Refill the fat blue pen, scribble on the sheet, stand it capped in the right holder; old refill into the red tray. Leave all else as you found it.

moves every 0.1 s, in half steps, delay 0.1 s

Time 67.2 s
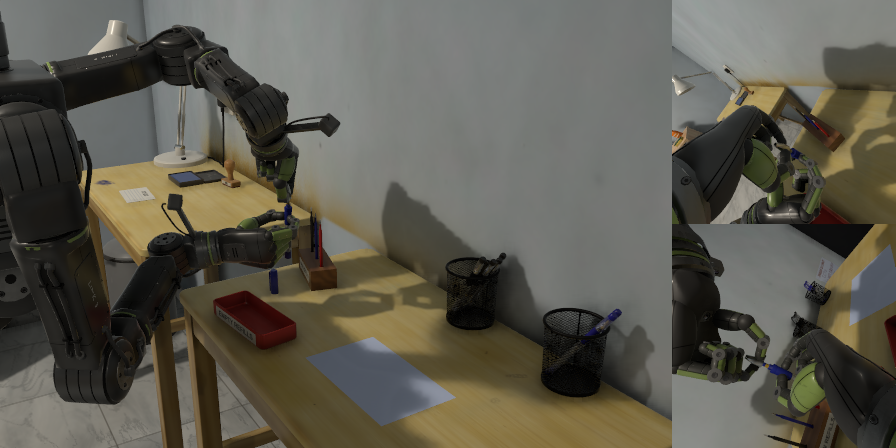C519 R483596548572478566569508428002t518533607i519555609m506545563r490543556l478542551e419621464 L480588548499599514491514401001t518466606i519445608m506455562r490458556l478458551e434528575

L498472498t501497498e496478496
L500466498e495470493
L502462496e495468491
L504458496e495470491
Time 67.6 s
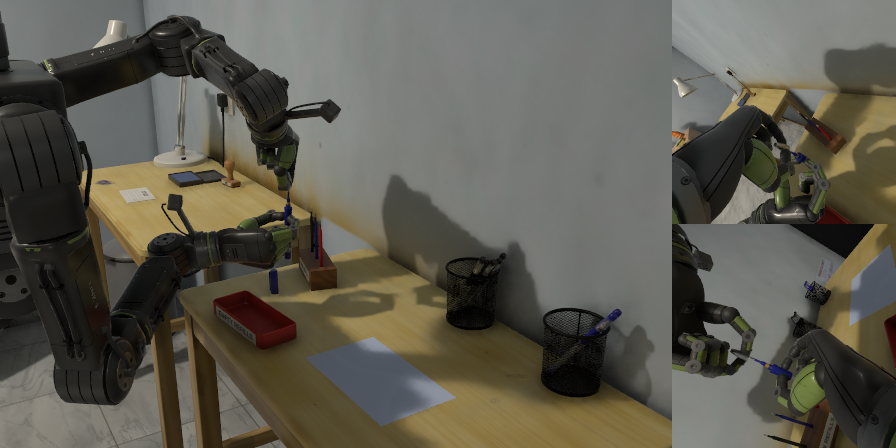C519 R483596548572478566569508428002t518533607i519555609m506545563r490543556l478542551e419621464 L481582548499599515491514401001t518466606i519445608m506455562r490458556l478458551e433524575

L502462498e495472493
R498498500 L500476498
hold
hold
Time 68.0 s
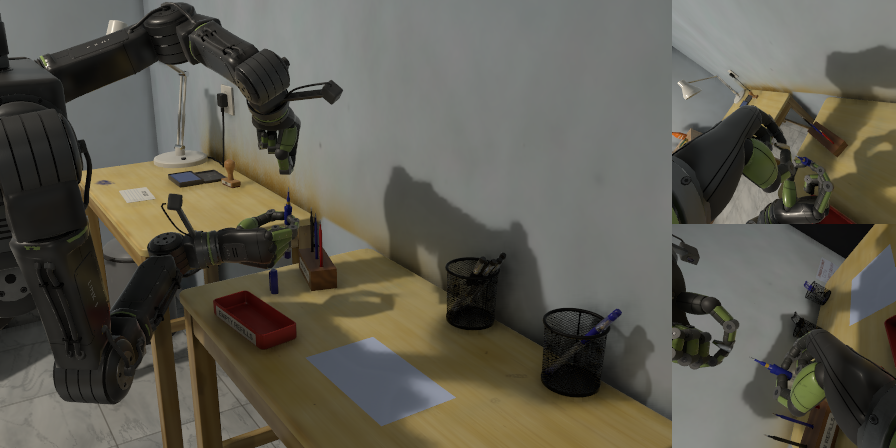C519 R483596548572478566569508428002t518533607i519555609m506545563r490543556l478542551e419621464 L481576548499599514491514401001t518466606i519445608m506455562r490458556l478458551e432518573

hold
hold
hold
L498498498
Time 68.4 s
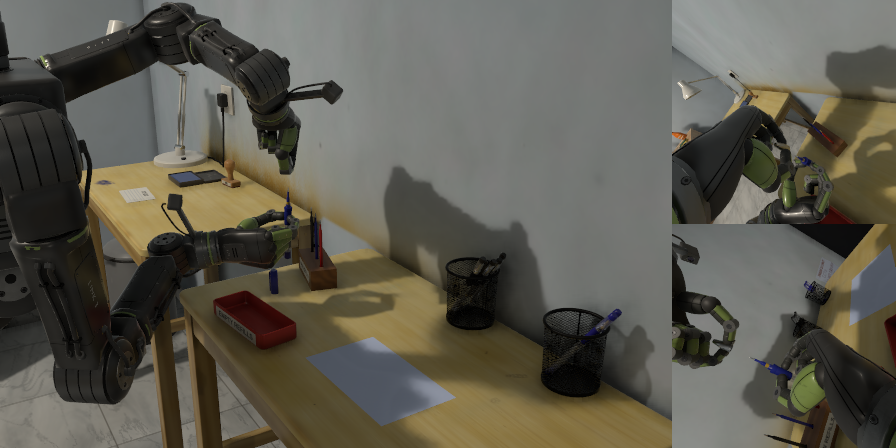C519 R483596548572478566569508428002t518533607i519555609m506545563r490543556l478542551e418621464 L481576548499599514491514401001t518466606i519445608m506455562r490458556l478458551e432518573

hold
hold
hold
L542498500
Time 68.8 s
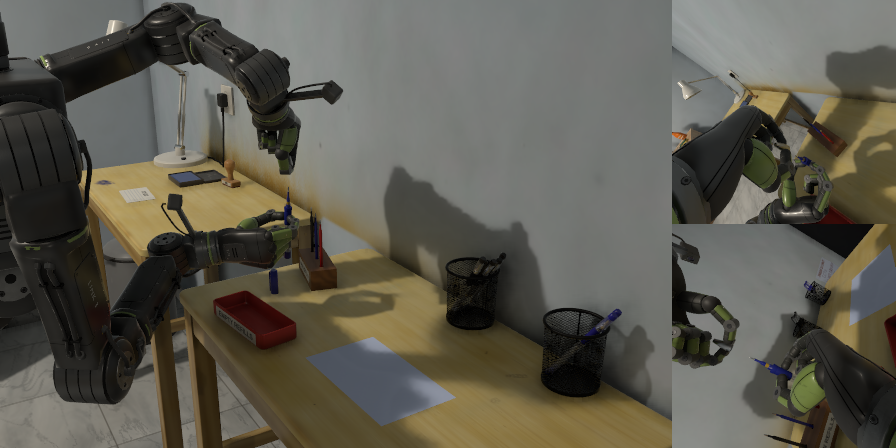C519 R483596548572478566569508428002t518533607i519555609m506545563r490543556l478542551e418621464 L481576548499599514491514401001t518466606i519445608m506455562r490458556l478458551e433518573

R498498498 L584498500
R501498488e513502489 L595510499500510502500e526544456
R504498476e522504478 L580526499500524502500e520556476
R505498466e527504464 L560544502500540502500e512556503
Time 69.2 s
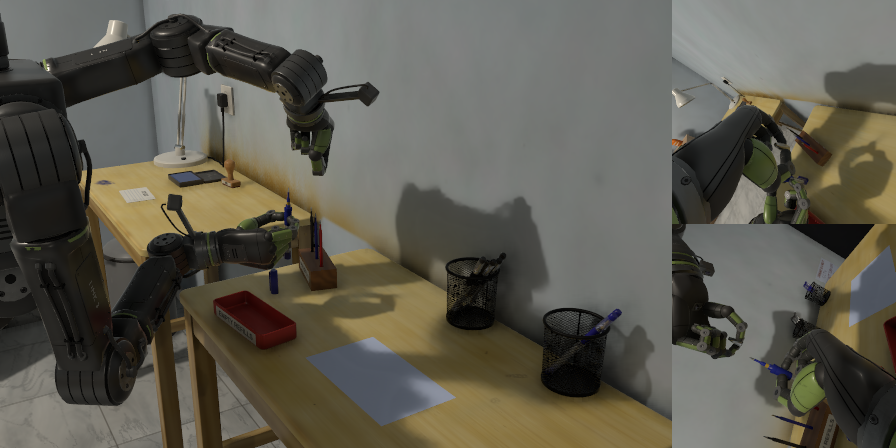C519 R483596547572478566569508428002t518533607i519555609m506545563r490543556l478542551e419621463 L497577548498599514485514402001t518466606i519445608m506455562r490458556l478458551e436523566

R506496456e520504458 L544554502500550502500e504560526
R506496452e512502453 L538560501500556502500t499497498e499564538
R506498452 L538564503500558502500e497568536
R508500453e502498474 L540564502500558502500e491570535
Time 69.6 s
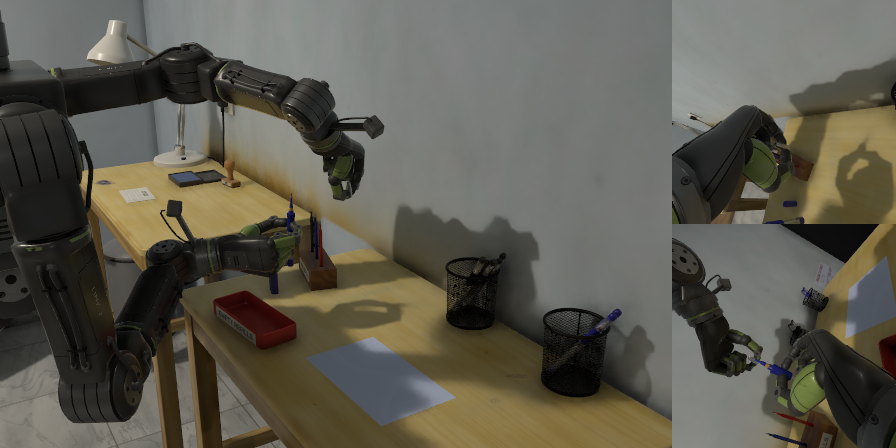C519 R485596537572478566569508428002t518533607i519555609m506545563r490543556l478542551e424622454 L508589548500599514451512414001t518466606i519445608m506455562r490458556l478458551e438536569

R509498451e502500454 L540562502500558502500e489562531
R507498450500500498500e505498450 L540562502500558502500e485560527
R507498450 L538562501500556502500e486554523
R508498453e490496457 L538564499500556502500e488542517
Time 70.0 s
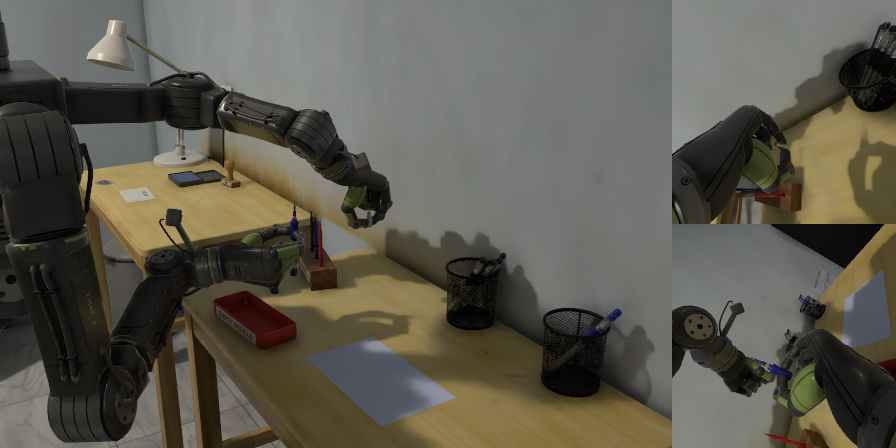C519 R487596527572477566569507428002t518533607i519555609m506545563r490543556l478542551e424622444 L517603548502599514420510441001t518466606i519445608m506455562r490458556l478458551e436549575

R508496453 L540562502500558502500
R507498450 L540562502500558502500
R508498453 L538562501500556502500
R508498457 L536558497498554502500
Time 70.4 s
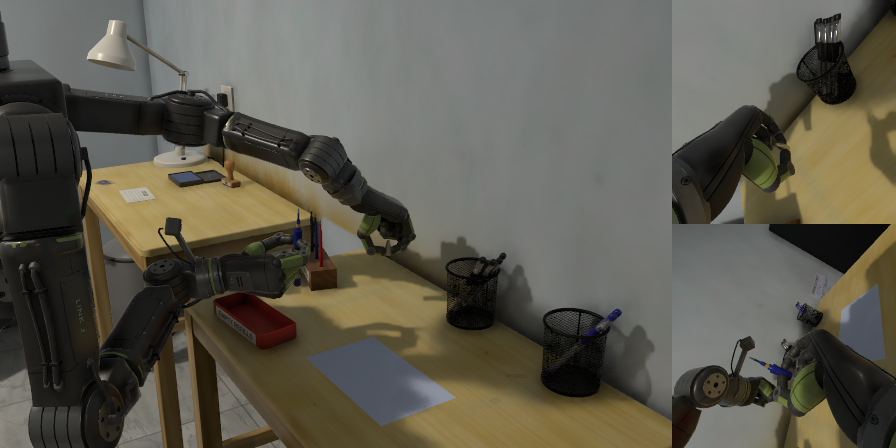C519 R489596516571477566569507428002t518533607i519555609m506545563r490543556l478542551e423621434 L526617548505599512403507479001t518466606i519445608m506455562r490458556l478458551e434557576

R506498460 L532556499498548502500
R503498472 L522564500500532500500
R501498484 L512572499500518498500
L504552498
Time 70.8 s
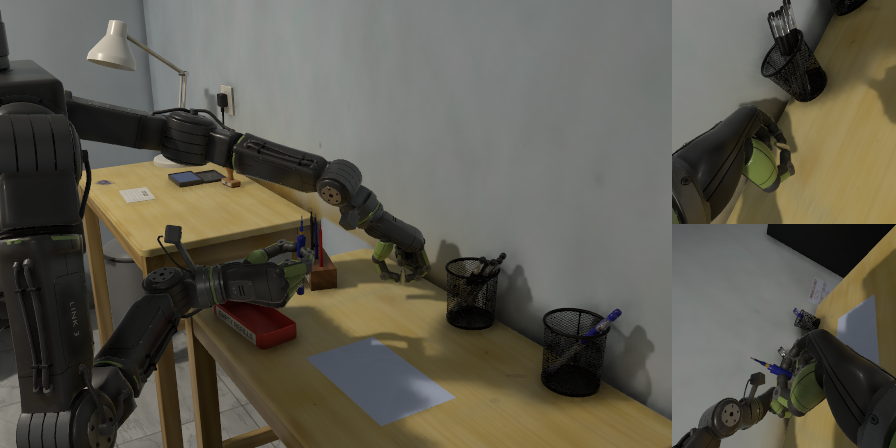C519 R491596509572477566569507428002t518533607i519555609m506545563r490543556l478542551e423618426 L532631548506599510400505508001t518466606i519445608m506455562r490458556l478458551e435565570

L500524502
L498508502500502500500
L496506500
L498502500
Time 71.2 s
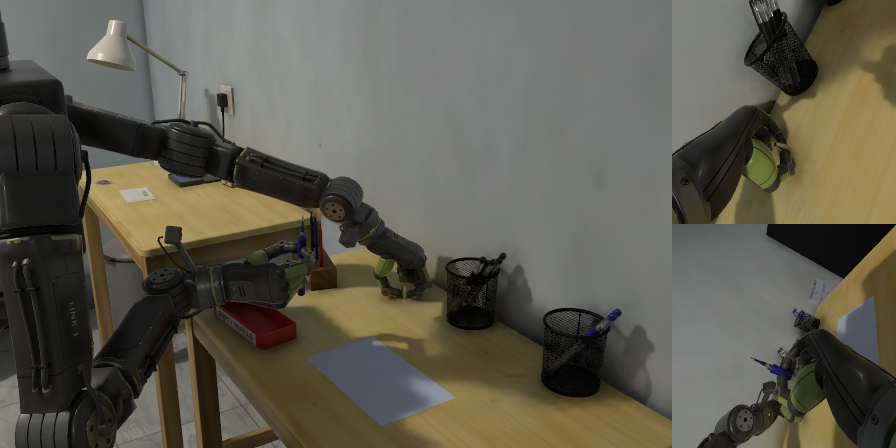C519 R491596509572477566569507428002t518533607i519555609m506545563r490543556l478542551e423618425 L532637548506599510401505511001t518466606i519445608m506455562r490458556l478458551e435569565

L498500502
hold
hold
Lt500499500i501503499
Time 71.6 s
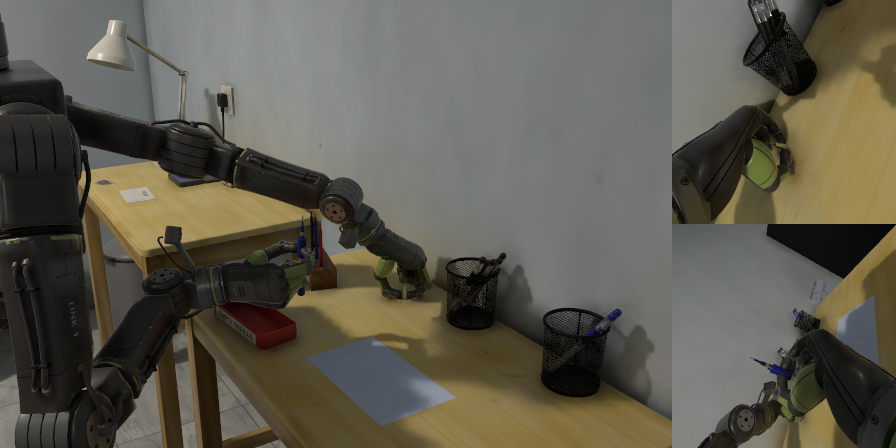C519 R491596509572477566569507428002t518533607i519555609m506545563r490543556l478542551e423618425 L533637548506599510401505511001t518466606i519444608m506455562r490458556l478458551e435569564

L498498502500498498500t500500501i500501500
L498496502t500502500i500498500
L498492502t500504500i499496500
L498480500t500508501i499490499m500501503r500501502l500501501
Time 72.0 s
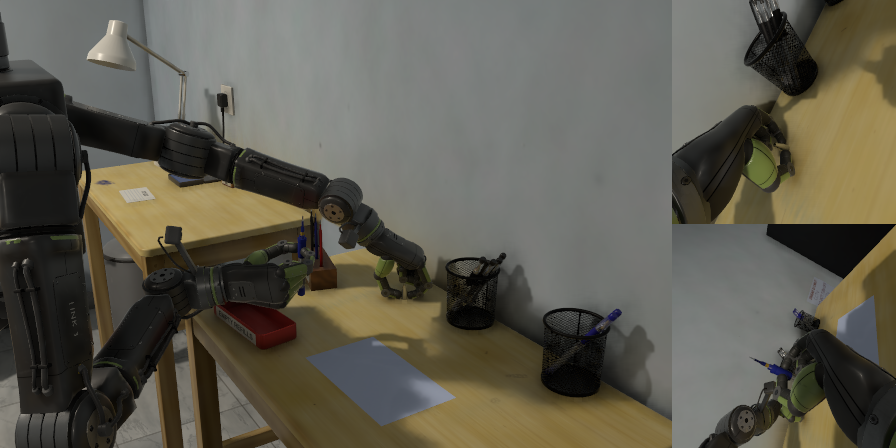C519 R491596509572477566569507428002t518533607i519555609m506545563r490543556l478542551e423618425 L532637548507599510401506510003t517467607i519443608m506455562r490458556l478458551e435569565

L498462500t500507501m500501506r500503503l501502505
L498444500t500502500i499494500r500502506l500501503e504468524
L498438502m500500506r500501504l501502504e504462526
L498458502t500498499m500500506r500500503l501502503
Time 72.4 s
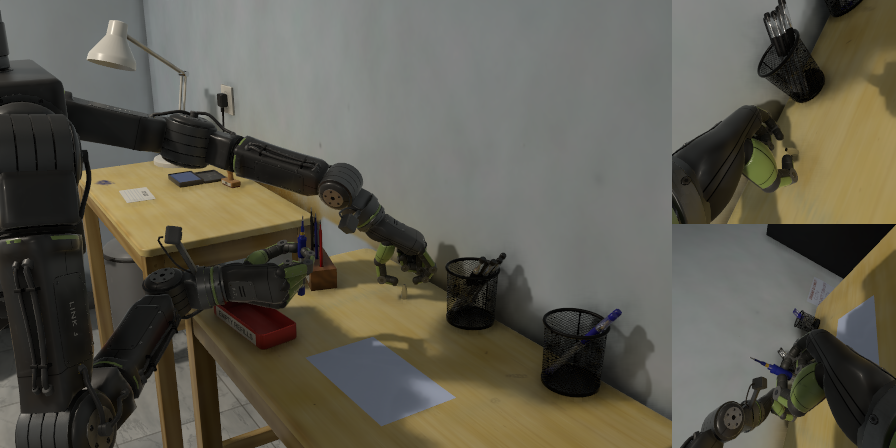C519 R491596509572477566569507428002t518533607i519555609m506545563r490543556l478542551e423618425 L533628548507599510401506510014t517473607i517434608m506456568r490460560l478460555e435565569

L498484502m500500505r500500502
Lr500500502l500500502
Lm500500502r500500502
R496498500496500498500 L494496503i500501500r500500502l500500501
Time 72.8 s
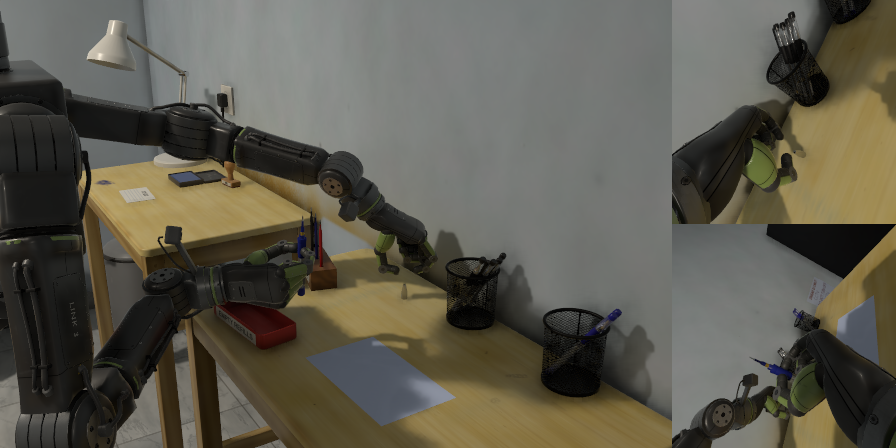C519 R491596509572477566569507428002t518533607i519555609m506545563r490543556l478542551e423618425 L533625548507599510401506510012t517472606i517434608m506456573r490460563l479461558e435562571

R492506501479496488500 L484486521r500500502l500500502
R486514503462492476500 L476476542
R484516505453490470500 L471472556
R484516505451488469500e532474455 L469472555
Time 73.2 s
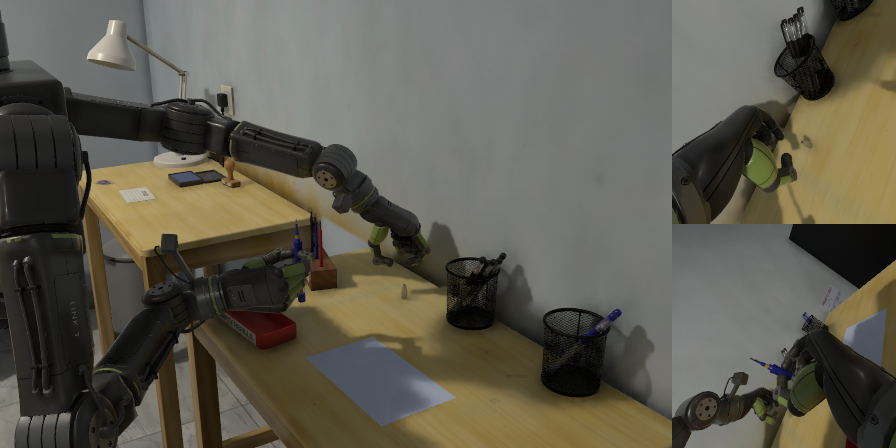C519 R489598509567482572571486431002t518533607i519555609m506545563r490543556l478542551e425617421 L529622554507599510401506510012t517472606i517434608m506456574r490460566l478461560e433561577

R484516503451488469500e534472455 L469474553
R484516503451490469500e530472459 L469474551
R484516503453490470500 L469472551
R484514505453488470500 L469472553
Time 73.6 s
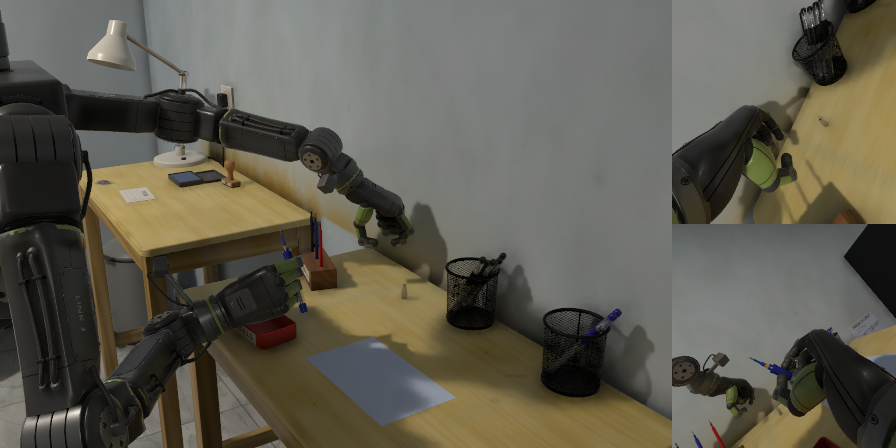C519 R486603510558497581568447449002t518533607i519555609m506545563r490543556l478542551e431611412 L523617565507599510401506510012t517472606i517434608m506456574r490460566l478461560e427559590

R484516505451488469500 L469474553
R484516505451490469500 L469472553
R484516505453490470500 L469472553e470482537
R482514504453490470500 L469472553e471478535
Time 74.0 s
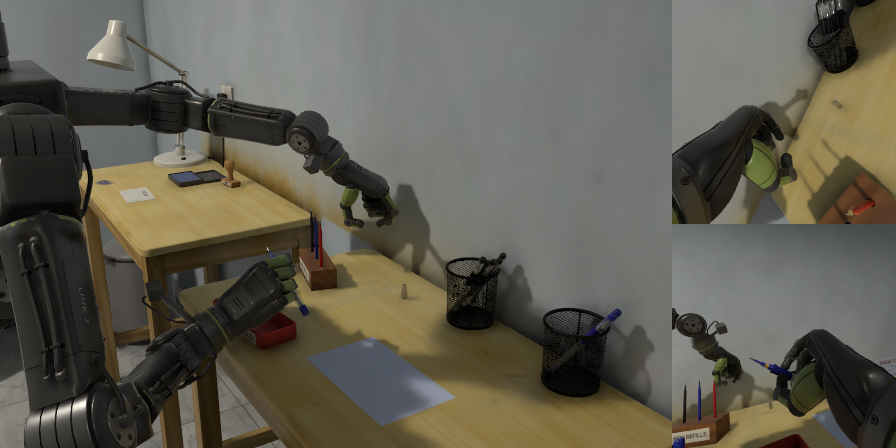C519 R482607511553515583556419479002t518533607i519555609m506545563r490543556l478542551e436605404 L517612577507599510401506510012t517472606i517434608m506456574r490460566l478461560e419556599

R482514504453488470500 L469472551
R482518504452488472500 L469474551
R486528505458490474500 L474476546
R488536503466492479500e515484491 L478480538
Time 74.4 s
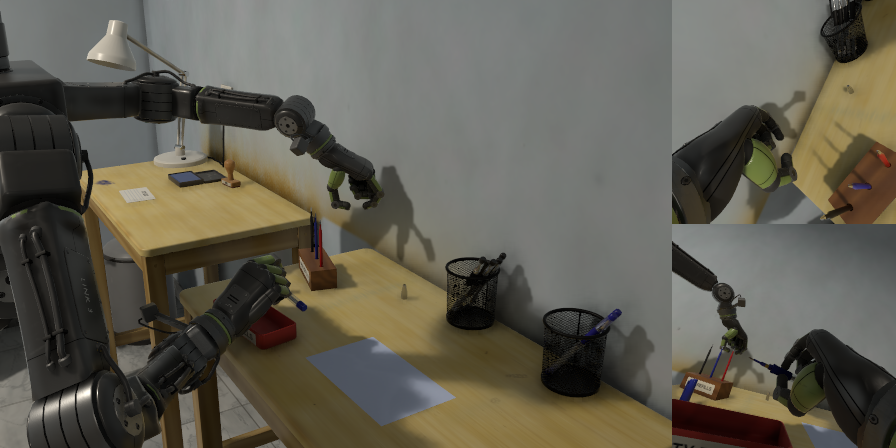C519 R479612512552533579537408514002t518533607i519555609m506545563r490543556l478542551e440599398 L511606588507599510401506510012t517472606i517434608m506456574r490460566l478461560e412552607

R492524501479496488500 L486488521
hold
R498500500
hold
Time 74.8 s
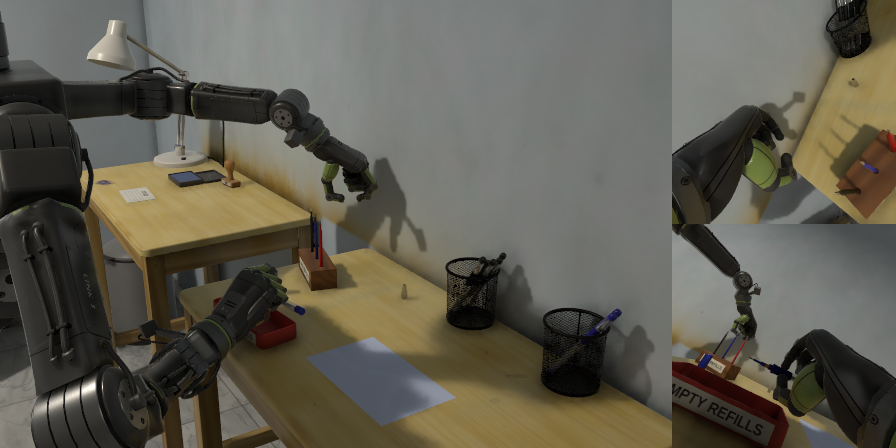C519 R478617512553539576529408527002t518533607i519555609m506545563r490543556l478542551e442597397 L509605592507599510401506510012t517472606i517434608m506456574r490460566l478461560e408551610

R498498500498500498500
R498504502489500491500
R498510504480500482500
R498512504474500478500
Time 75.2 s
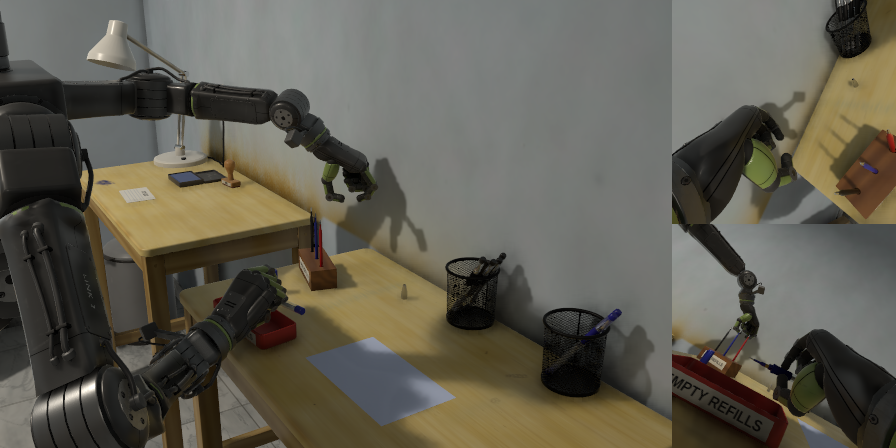C519 R478618512554540574525409532002t518533607i519555609m506545563r490543556l478542551e442596397 L509605591506599510401505510012t517472606i517434608m506456574r490460566l478461560e408551610

R498512504472500477500
R496514502472500479500
R496510504472500479500
R493494505474500480500
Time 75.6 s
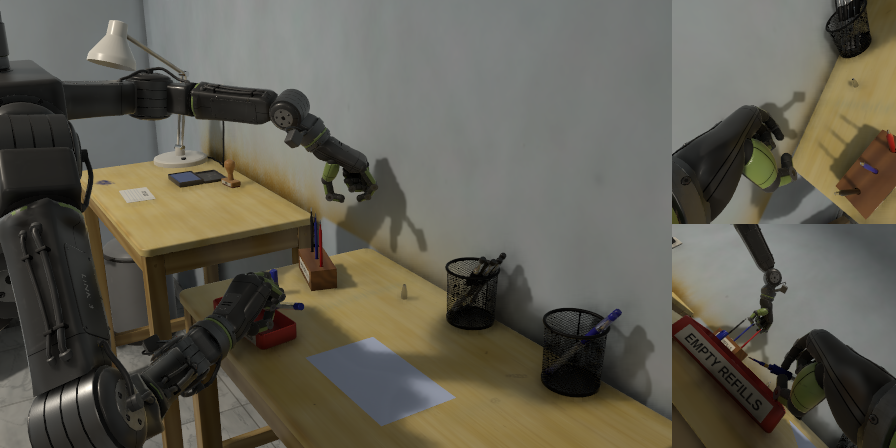C519 R478621512561545565511414550002t518533607i519555609m506545563r490543556l478542551e441596397 L509605591506599510401505510012t517472606i517434608m506456574r490460566l478461560e408551610

R493478507478500482500
R491468509479500484500e500498498
R491468509479500484500
R491470509479498484500
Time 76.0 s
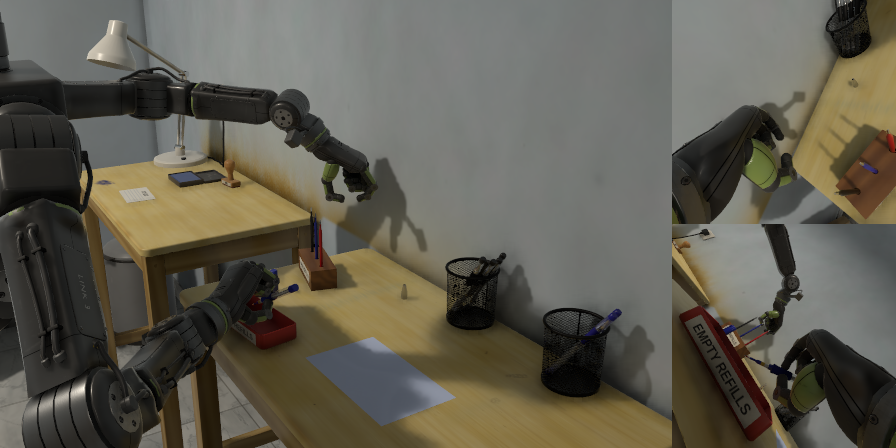C519 R477617514567547557500423564002t518533607i519555609m506545563r490543556l478542551e440596396 L509605591506599510401505510012t517472606i517434608m506456574r490460566l478461560e409551610

R489474509481498484500
R491474509483500484500
R491476509485500487500
R491476509485500487500
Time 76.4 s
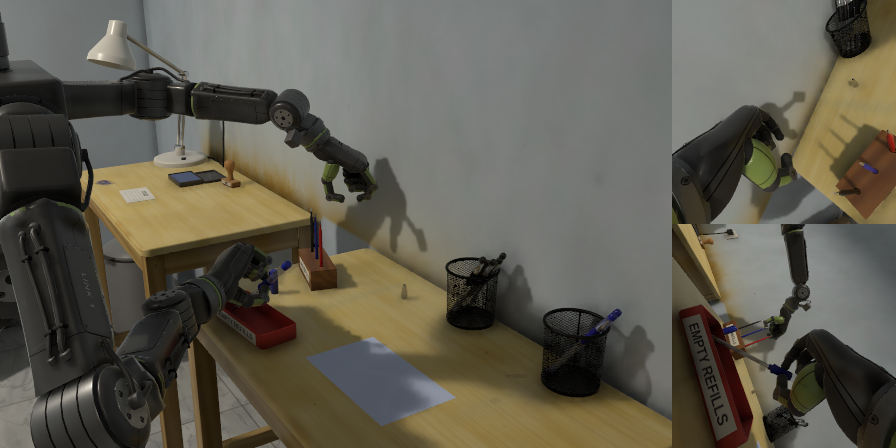C519 R475612516572547551492433574002t518533607i519555609m506545563r490543556l478542551e442596397 L509605591506599510401505510012t517472606i517434608m506456574r490460566l478461560e409551610

R493478507485500489500
R502478496
R510482483502500500500
R514484477506500505500
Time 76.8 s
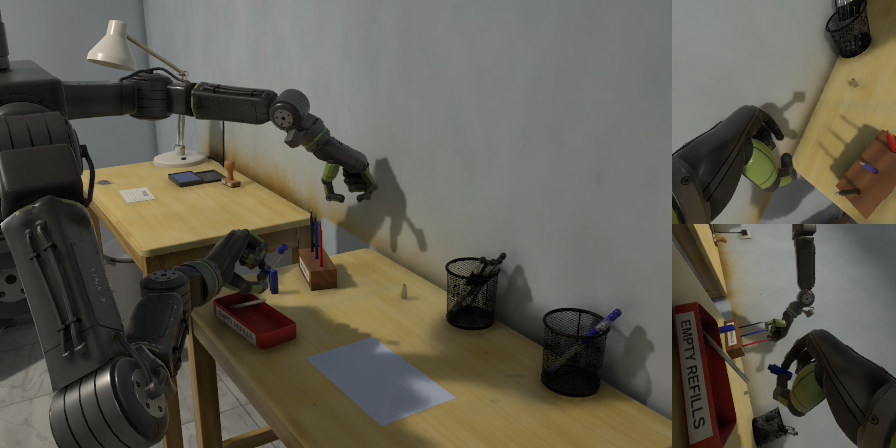C519 R475607516575546547488439579002t518533607i519555609m506545563r490543556l478542551e446595398 L509605591506599510401505510012t517472606i517434608m506456574r490460566l478461560e409551610

R516486477506500505500
R516484477506500505500
R516486479506500505500
R516484479506500503500t501507497i502491493
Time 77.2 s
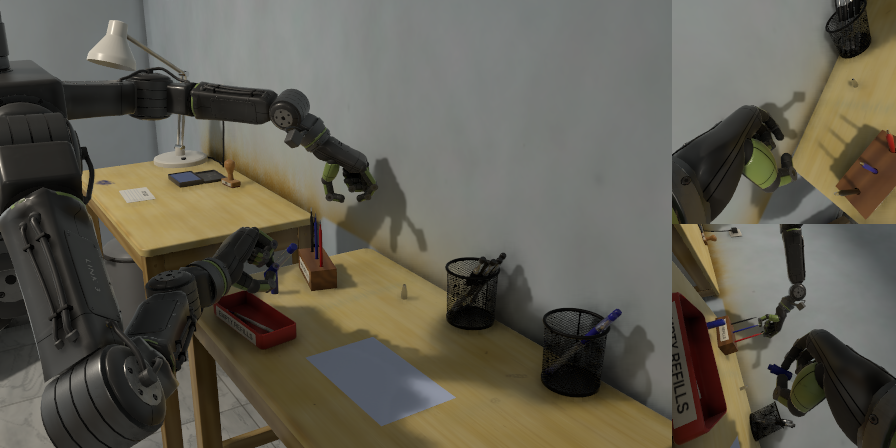C519 R479605511573547549490435576002t518533607i519555609m506545563r490543556l478542551e447589393 L509605591506599510401505510012t517472606i517434608m506456574r490460566l478461560e408551610

R514486479506500503500
R507490487
hold
hold
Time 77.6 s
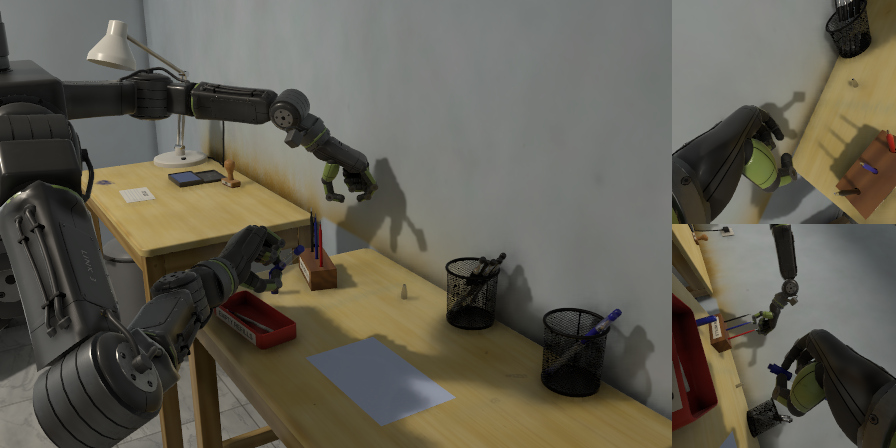C519 R482603508572547551492433574002t519533607i519555608m506545563r490543556l478542551e448584390 L509605591506599510401505510012t517472606i517434608m506456574r490460566l478461560e408551610

hold
R502496500512498519500 L492494495500506502500
R504494500526494541500 L487490489498514502500
R506494499530492547500 L485486485498516502500
R504494498530492547500e483502492 L485488485498516502500
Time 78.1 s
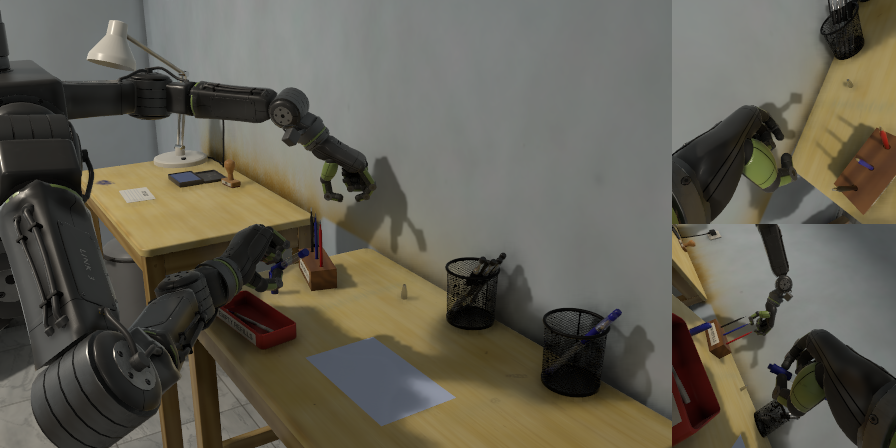C519 R482602508564552557500426567002t519533607i519555608m506545563r490543556l478542551e447583389 L508604590506599509401505515012t517472606i517434608m506456574r490460566l478461560e408551610

R504494500532492547500 L485488487498516502500
R504494500532492549500 L483490486498516502500
R506494501532492549500 L483490484498516502500
R506494501532492547500 L483490484498516504500
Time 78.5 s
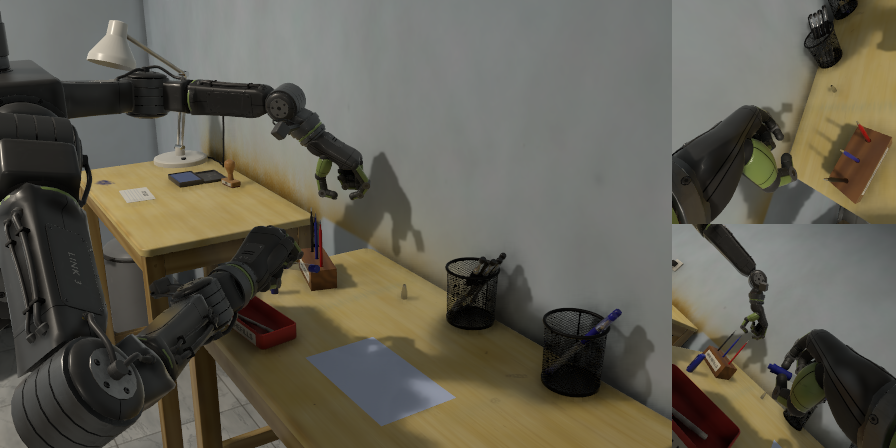C519 R483602509541556572525417550002t519533607i519555608m506545563r490543556l478542551e443584388 L505602587505600507404503526012t517472606i517434608m506456574r490460566l478461560e406551611

R504496500532492547500 L485488485498516504500
R504494500532492549500 L485488485498516502500
R504494500530492549500 L485488487498514502500
R504494502530492549500 L483490486498514502500
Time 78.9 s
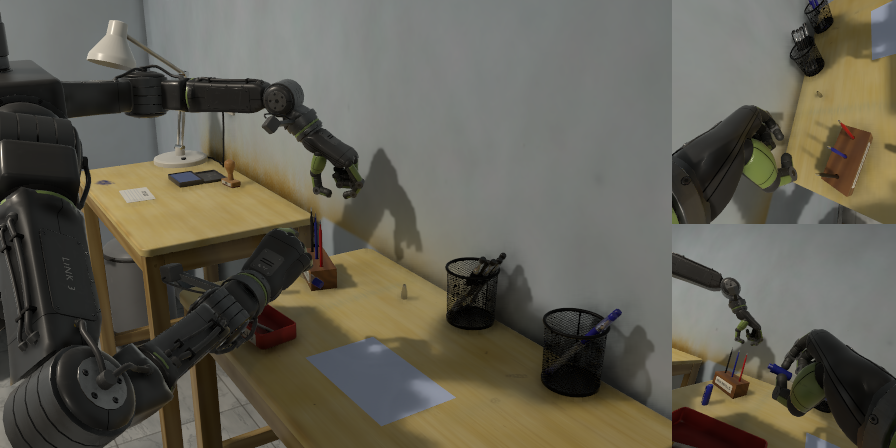C519 R483601509518547586551421533002t519533607i519555608m506545563r490543556l478542551e442586388 L502600583504600505407502538012t517472606i517434608m506456574r490460566l478461560e406551612

R504496502532492549500 L483490486498516502500
R504496500532492549500 L483490486498516504500
R502494500532492547500 L485488485500516504500
R502494502532492547500 L485488485500516502500e502490500
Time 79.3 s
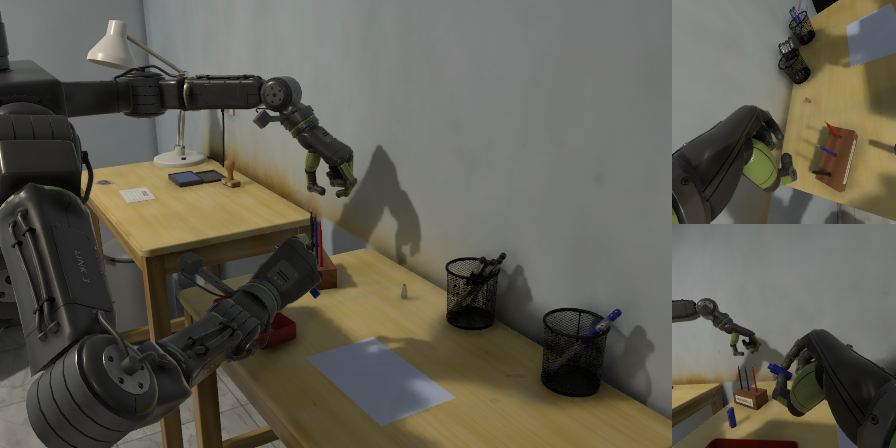C519 R484599510498529596576438521002t519533607i519555608m506545563r490543556l478542551e447584389 L499598580502600503412501548012t517472606i517434608m506456574r490460566l478461560e405551612

R504496502530492549500 L485488485498516502500
R504496502530492549500 L485488487498514502500
R502494502530492547500 L485488485498514502500
R502494502532492547500 L483490484498516504500
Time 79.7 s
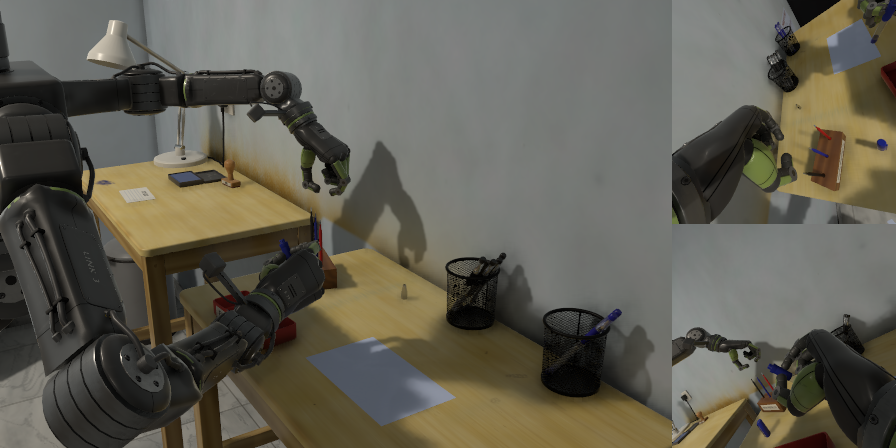C519 R484598510486504599592464514002t519533607i519555608m506545563r490543556l478542551e449585391 L496596577501600502418500558012t517472606i517434608m506456574r490460566l478461560e405549612

R502496502532492549500 L483490484498516504500
R502496502528492545500 L485490487498514502500
R500496502518496528500 L491492491498510500500
Rt499507497i502491494 L494496497
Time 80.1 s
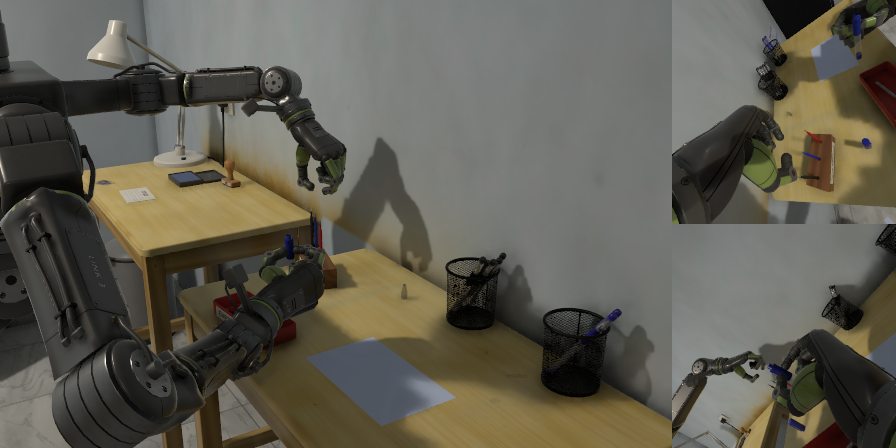C519 R485596511484476596599494515002t519533607i519555608m506545563r490543556l478542551e450588394 L493594574499600500425499566012t517472606i517434608m506456574r490460566l478461560e405550612

hold
hold
L498510502500476502500
L498524502500454502500
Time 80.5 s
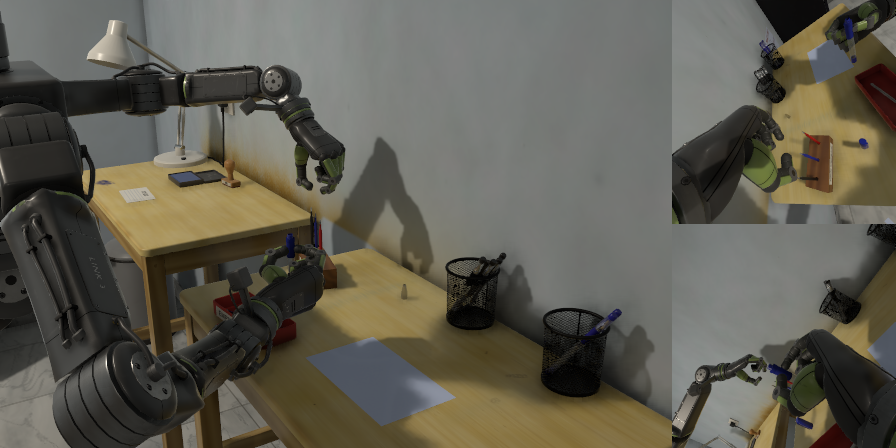C519 R485596511485473595599498515002t518533607i519555608m506545563r490543556l478542551e450589394 L493594573499600500427500568012t517472606i517434608m506456574r490460566l478461560e405550612

R498498500 L496528502500446502500
L496528502502444500500
L498528500502444500500
L498528500500448500500e500496500
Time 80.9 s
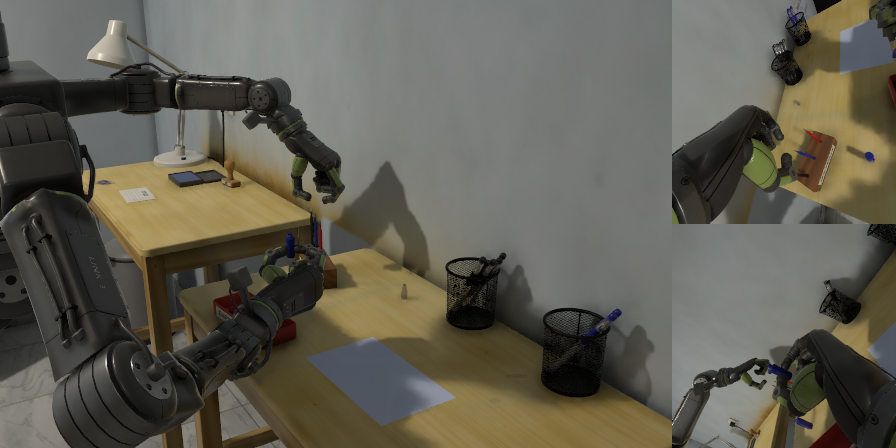C519 R485596511485473595599498515002t518533607i519555608m506545563r490543556l478542551e450589394 L492600574498600500407498537012t517472606i517434608m506456574r490460566l478461560e402549614

L496534500500468502500
L496538500500488500500
L496542500
L498536500
